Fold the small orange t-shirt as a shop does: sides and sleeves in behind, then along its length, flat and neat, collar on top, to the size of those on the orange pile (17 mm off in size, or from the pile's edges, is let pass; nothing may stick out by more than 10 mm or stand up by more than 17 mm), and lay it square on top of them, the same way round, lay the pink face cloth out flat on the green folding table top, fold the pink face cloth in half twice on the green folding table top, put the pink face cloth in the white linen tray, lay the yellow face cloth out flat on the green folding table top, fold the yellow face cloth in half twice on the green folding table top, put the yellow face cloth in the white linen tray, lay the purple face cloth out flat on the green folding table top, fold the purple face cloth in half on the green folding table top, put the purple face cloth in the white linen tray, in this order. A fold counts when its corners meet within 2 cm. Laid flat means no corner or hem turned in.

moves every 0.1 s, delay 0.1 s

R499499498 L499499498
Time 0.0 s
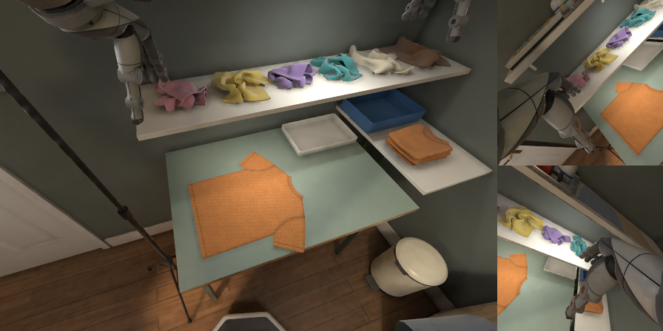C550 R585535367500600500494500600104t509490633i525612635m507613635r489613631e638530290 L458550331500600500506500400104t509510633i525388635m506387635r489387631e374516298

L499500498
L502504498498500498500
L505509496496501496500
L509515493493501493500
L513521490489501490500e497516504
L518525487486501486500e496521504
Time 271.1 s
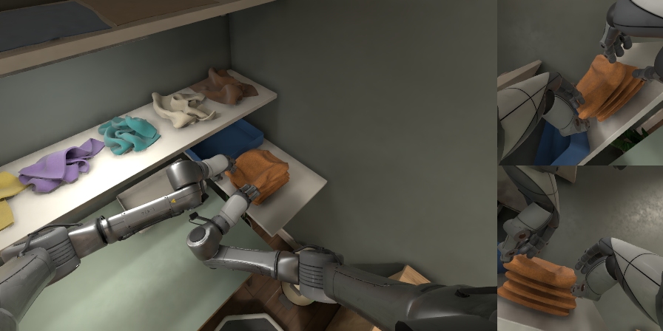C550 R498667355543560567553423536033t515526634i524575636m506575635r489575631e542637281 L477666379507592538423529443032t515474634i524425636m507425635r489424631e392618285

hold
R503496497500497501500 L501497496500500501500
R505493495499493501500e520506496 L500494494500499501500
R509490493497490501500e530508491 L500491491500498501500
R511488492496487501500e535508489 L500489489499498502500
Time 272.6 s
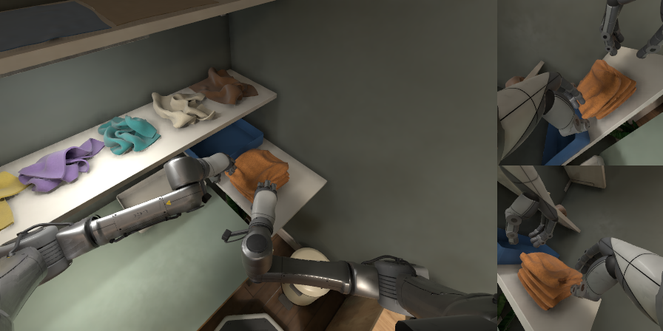C550 R510656347504578563522438576033t515526634i524575636m506575635r489575631e585637275 L476655368497595532427519435032t515474634i524425636m507425635r489424631e389616284

R518494499492489498500e536481506 L504493493497499502500
R518494499492489498500 L504493494497498502500
R516495499492490498500 L504493494497498501500
R515496499493491498500 L504494494497499501500
R511497499495493499500 L503496496497499501500
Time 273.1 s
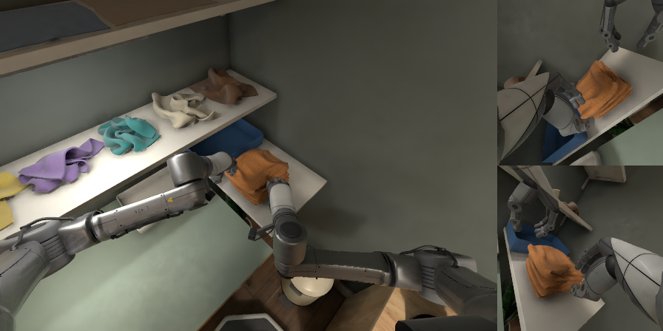C550 R518654346496586551505449586033t515526634i524575636m506575635r489575631e604627278 L478652365494596527428514432032t515474634i524425636m507425635r489424631e389614287

R508498500496495499500 L502497497
hold
R501499499
R500499498 L500499499
hold
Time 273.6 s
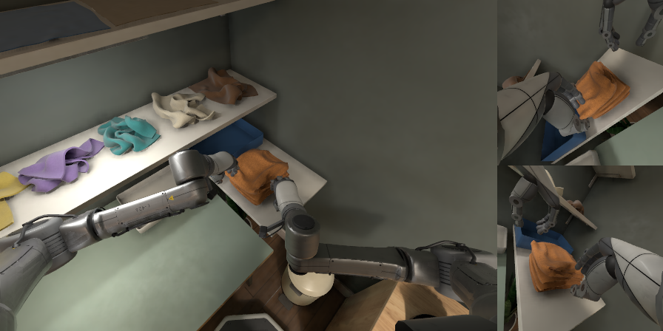C550 R521653346493589545497454589033t515526634i524575636m506575635r489575631e611622278 L479651364493597524428512431032t515474634i524425636m507425635r489424631e390614288

hold
hold
hold
R499500500 L499500499
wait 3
R500499502497496499500t500497500i500503500m500503500r500503500
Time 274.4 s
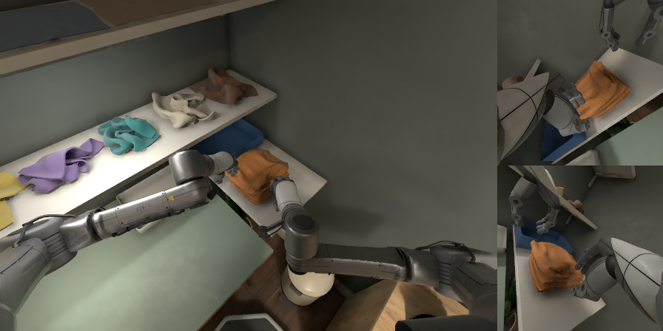C550 R521653346493589545497454589033t515526634i524575636m506575635r489575631e611622278 L479651364493597524428512431032t515474634i524425636m507425635r489424631e390614288

R500499507495491499500t499494500i500506500m500507500r500507500e511483515
R499499512493488499500t499491500i500509500m500510500r500510500e515475520
R499499514491486498500t498490500i500510500m500510500r500511500
R499499515490485498500t498489500i500511500m500510500r500511500
R499499514490486498500t498489500i500511500m500510500r500511500
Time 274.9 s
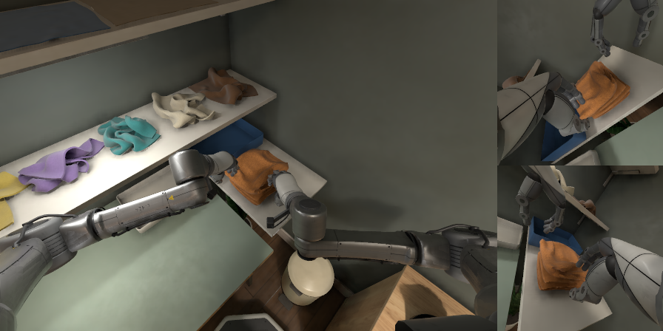C550 R521654351489593534481464591052t513517634i524585636m506585635r489586632e616613286 L479651364493597524428512431032t515474634i524425636m507425635r489424631e390614288

R499499513492487499500t498489500i500511500m500511500r500510500
R498500513493488499500t498490500i500510500m500510500r500509500
R498500513493489499500
R498500512493490499500
R498501511494492499500
